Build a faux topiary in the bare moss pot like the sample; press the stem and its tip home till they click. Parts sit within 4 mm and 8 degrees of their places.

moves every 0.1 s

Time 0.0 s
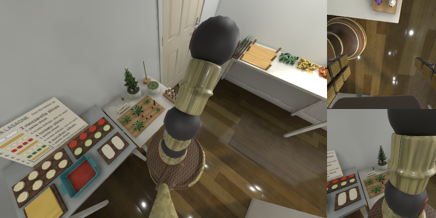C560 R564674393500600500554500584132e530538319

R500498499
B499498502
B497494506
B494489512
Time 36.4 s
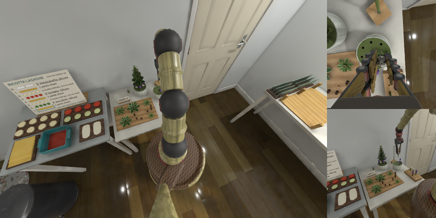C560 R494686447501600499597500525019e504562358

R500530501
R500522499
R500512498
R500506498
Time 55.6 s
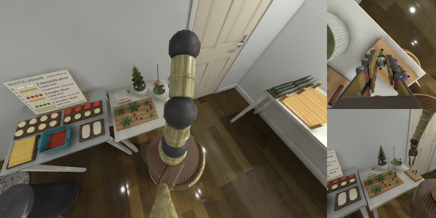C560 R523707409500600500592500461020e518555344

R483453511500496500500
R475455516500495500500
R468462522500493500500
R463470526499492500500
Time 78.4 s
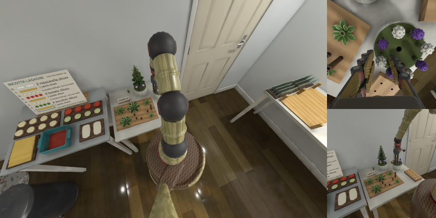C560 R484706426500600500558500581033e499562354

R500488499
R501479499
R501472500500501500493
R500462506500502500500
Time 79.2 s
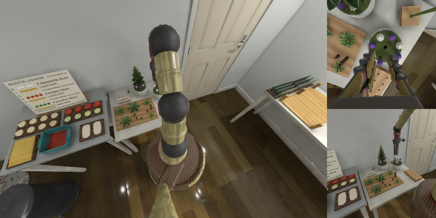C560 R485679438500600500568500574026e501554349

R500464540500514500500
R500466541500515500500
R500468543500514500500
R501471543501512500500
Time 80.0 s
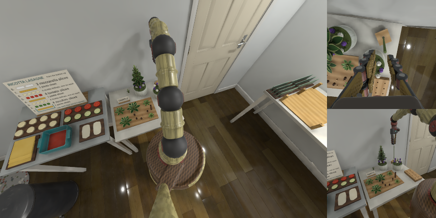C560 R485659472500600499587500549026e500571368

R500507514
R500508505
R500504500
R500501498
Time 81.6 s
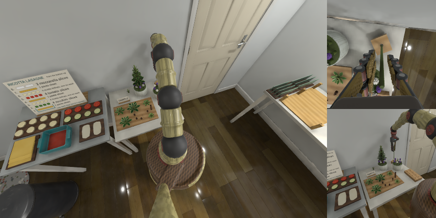C560 R485687475500600500587500549026e500584376

R501533498
R501525498
R500518498500500500490
R500510499
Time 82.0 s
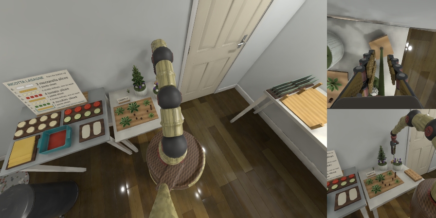C560 R485698475500600499587500549026e499589378

R500504498
hold
hold
hold
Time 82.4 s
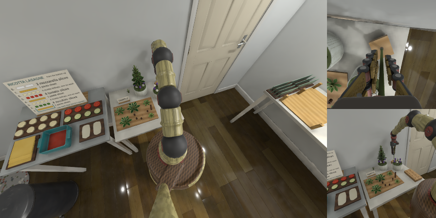C560 R485699475500600500587500549016e499590379

R500500499500500500484
hold
hold
hold
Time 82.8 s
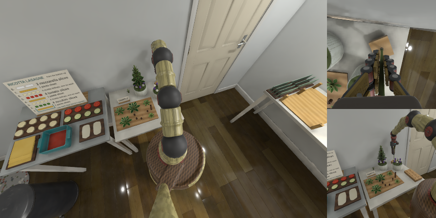C560 R485699476500600500587500549007e499590379

hold
hold
hold
hold
R501495498
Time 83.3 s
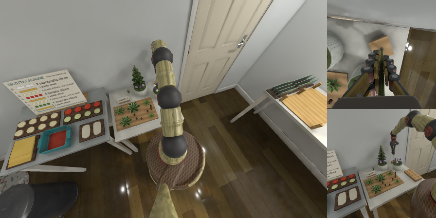C560 R485699476500600500587500549006e499590379

R501489498
R501478498
R500468497
R501457494
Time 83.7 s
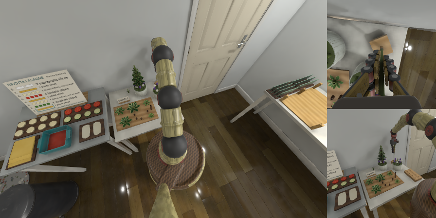C560 R485692475500600500587500549006e500586376

R501452489500501500500
R502450480500502500500
R502453469499503500500
R503457461499504500500
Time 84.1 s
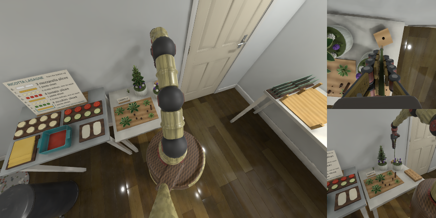C560 R486672467500600500588500547006e501571367

R504463456499505500500
R504471455499504500500
R504480456499503500500
R503495461
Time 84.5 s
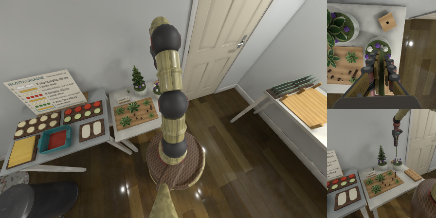C560 R487659450500600501591500542006e503554351

R502508468
R502522477
R502530484
R501530490
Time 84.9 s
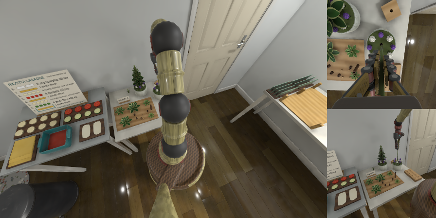C560 R488668440500600499591500541006e503552347

R501523495
R500514497
R500507497
hold
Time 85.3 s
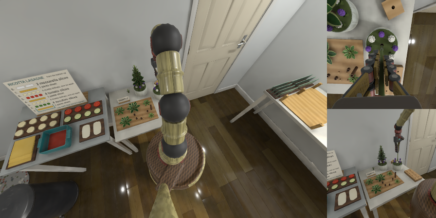C560 R488676438500600499591500541006e503554348

hold
hold
R501498499
hold
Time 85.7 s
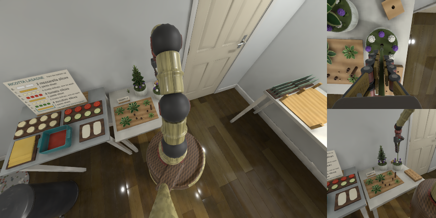C560 R488676438500600499591500541006e503554348

R500501499
R500504499
R500506499
R500506499
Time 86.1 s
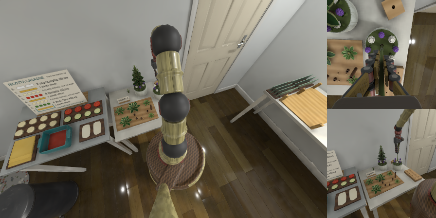C560 R488679438500600499591500541006e503555349

R501507499
R501509499
R501512498
R500513498
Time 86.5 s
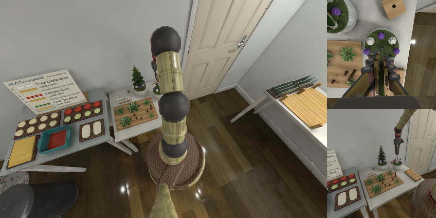C560 R488684438499600500591501541006e502557351

R500510498
R500504499
R500500499
hold
hold
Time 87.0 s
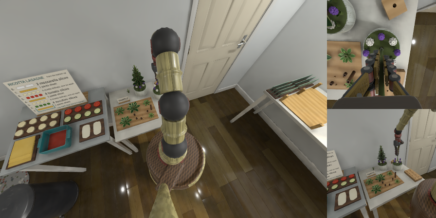C560 R488686439500600500591500541006e502558353

hold
R501502498
R501506498
R500510498
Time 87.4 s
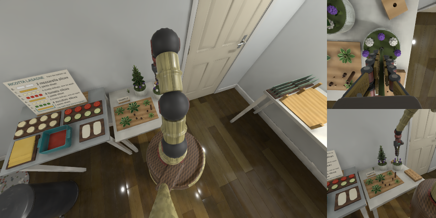C560 R488689438500600500591500541006e502559353

R500512499
R500513499
R501516498
R501518498
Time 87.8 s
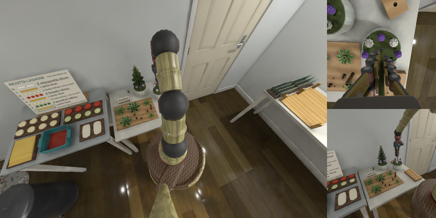C559 R488690440500600499591501541006e501561357

R501520498
hold
R501521498
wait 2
R501517498
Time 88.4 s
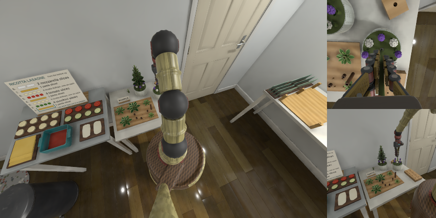C559 R487690441500600499591500541006e501561359

R501513498
R501506498
R501500498
R501497498
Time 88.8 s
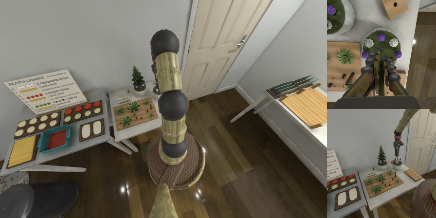C560 R488690439500600499591500541006e501560356

R501496498
R501495498
hold
hold
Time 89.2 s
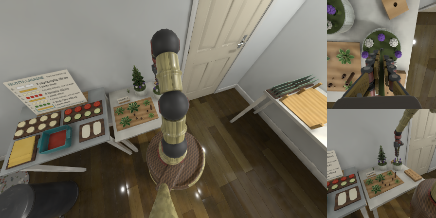C560 R488690438500600499591501541006e502560354

R500495498501501500520
hold
R500495499500500500500
hold
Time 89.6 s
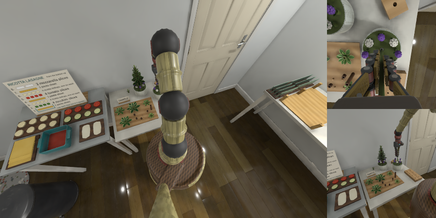C560 R488690438500600499591500541006e502560353

hold
hold
R501500498
hold
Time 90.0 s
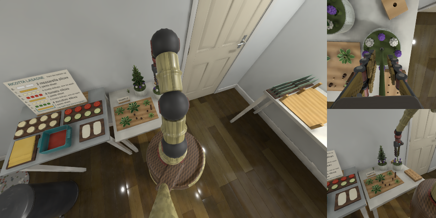C560 R488689439500600500591500541027e502559354

hold
hold
hold
hold
hold
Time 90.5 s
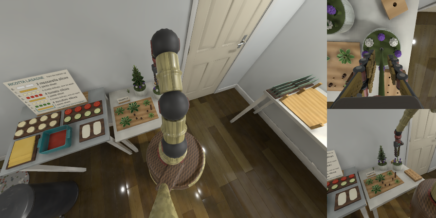C560 R488689438500600499591500541027e502559354

R500494499
R500489499
R500479498
R500471497
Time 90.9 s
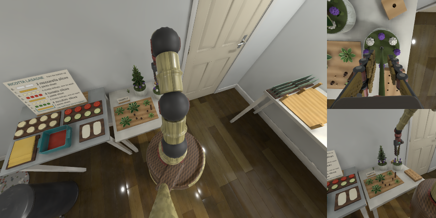C560 R488684438500600500591500541027e502558352

R500460498
R501453498
R501447499
R500447498
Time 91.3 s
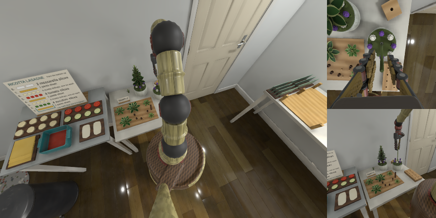C560 R488664438500600500591500541027e503550345

R499450497
R498457495
R497468491499501499500
R495481485498501499500
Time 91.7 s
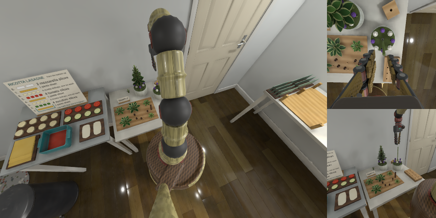C560 R487648436501600499592500540027e504545339

R492497479497501499500
R490509475497501499500
R488523470496501498500
R488531468496502498500
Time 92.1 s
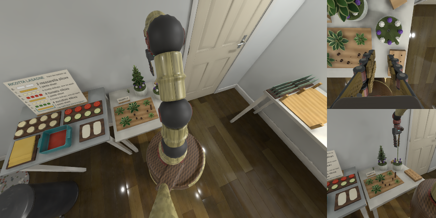C560 R482654425503600494592500539027e502543335

R488538467495502498500
R488541468494502498500
R488542469495502498500
R488543470495502499500
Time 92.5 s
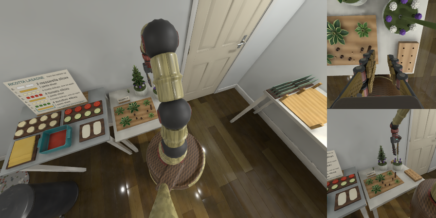C560 R477673412506599487593499536027e498546336

R489543470496502499500
R489543470496502499500
R489544471497501499500
R490544474498501500500
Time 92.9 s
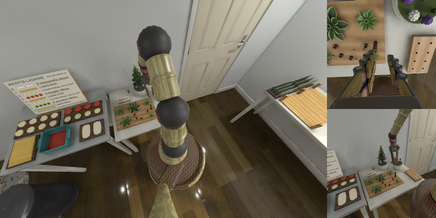C560 R472693400508598481594499534027e493552341

R492541477499501500500
R493537481499500500500
R495529487
R498522492
